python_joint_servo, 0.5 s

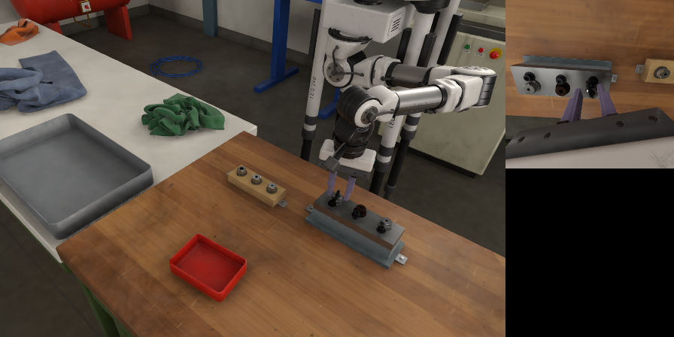R joints -87 100 80 112 77 95 -44, 630 217 105, 0 0 -100, 28 -96 0, 28. Torso joints 579. Base. Camera 1250 453 679, -61 -48 -63, -63 77 2
arm.servo_j([-1.514, 1.750, 1.402, 1.963, 1.341, 1.653, -0.761])
arm.gripper.move(0.028)
torso.move(0.579)
base.move(0.000, 0.000, 0.000)

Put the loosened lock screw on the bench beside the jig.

arm.servo_j([-1.614, 1.724, 1.283, 1.988, 1.387, 1.588, -0.561])
